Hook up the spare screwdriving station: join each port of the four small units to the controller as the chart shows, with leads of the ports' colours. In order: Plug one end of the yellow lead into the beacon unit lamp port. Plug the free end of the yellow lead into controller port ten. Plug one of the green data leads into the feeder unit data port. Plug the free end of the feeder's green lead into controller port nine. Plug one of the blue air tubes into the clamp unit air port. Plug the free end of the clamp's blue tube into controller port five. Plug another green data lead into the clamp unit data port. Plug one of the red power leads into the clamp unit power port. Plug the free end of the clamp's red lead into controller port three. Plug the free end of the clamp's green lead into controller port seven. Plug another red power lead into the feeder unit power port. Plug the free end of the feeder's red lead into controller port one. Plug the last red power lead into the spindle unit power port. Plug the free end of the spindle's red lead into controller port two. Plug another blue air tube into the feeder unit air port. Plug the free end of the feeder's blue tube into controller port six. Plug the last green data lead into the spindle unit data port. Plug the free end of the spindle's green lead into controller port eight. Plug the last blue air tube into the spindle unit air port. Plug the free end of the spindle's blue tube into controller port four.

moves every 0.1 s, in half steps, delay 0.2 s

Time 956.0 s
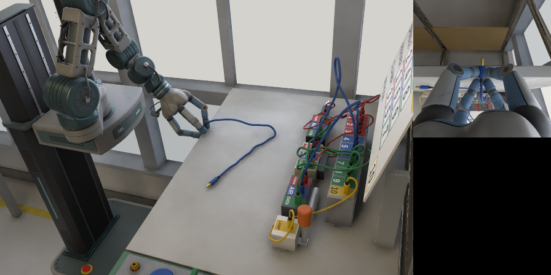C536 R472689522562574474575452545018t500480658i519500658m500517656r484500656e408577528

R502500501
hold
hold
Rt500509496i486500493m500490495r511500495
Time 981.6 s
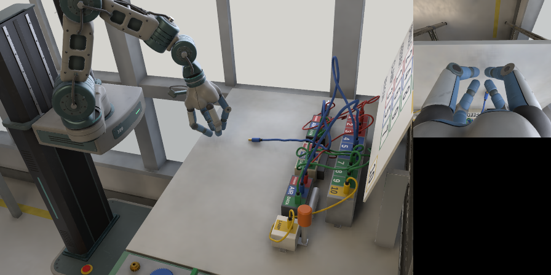C536 R485678508521597492591484537025t500478657i522500658m500522657r479500657e415572504

R588470473509510519500
R585496474508508517500
R572528479506506512500
R554552484
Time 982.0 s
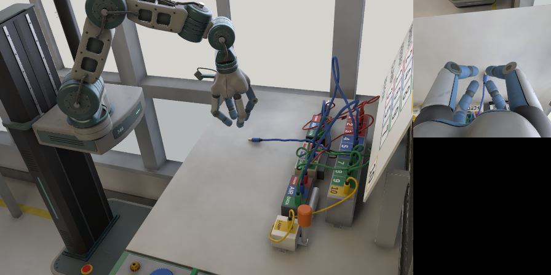C536 R502669502505600498595496530029t500476657i524500658m500524657r476500657e432578502

R536550488
R523540493
R512522497
hold
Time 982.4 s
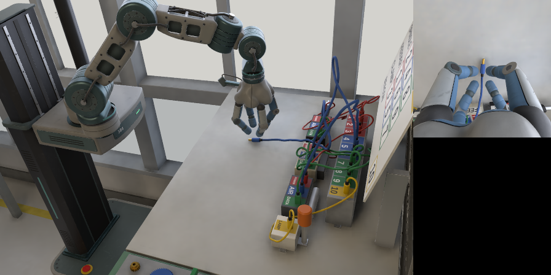C536 R514677499499600500596501527029t500476657i524500658m500524657r476500657e447586501

R500500500500500500500
hold
hold
R482504509500508500500
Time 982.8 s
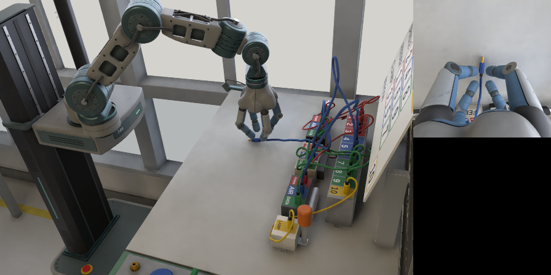C536 R516680498500600500596500527029t500476657i524500658m500524657r476500657e449588501

R467508518500514500500
R470514517500512500500
R481520509500506500500
R492526503
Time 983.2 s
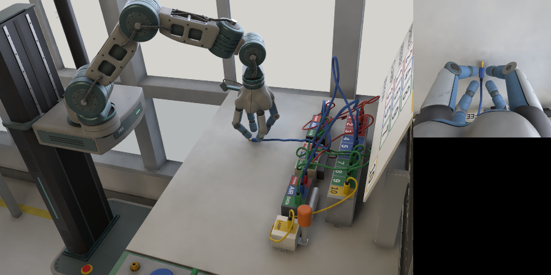C536 R512681500500600500597500522029t500476657i524500658m500524657r476500657e447586502

R497526501
R499516502
R500506500
hold
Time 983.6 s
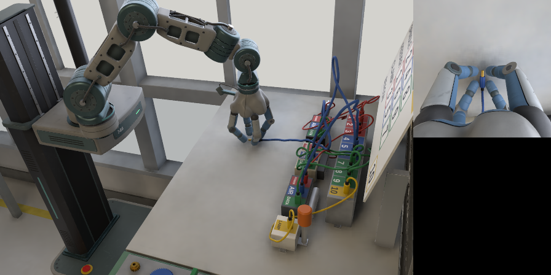C536 R510686501500600500598500520029t500476657i524500658m500524657r476500657e447587502

Rt500504500i495500500m500495500r505500500
hold
Rt500504500i495500500r505500500
Rt500504500i495500500m500501500r501500500
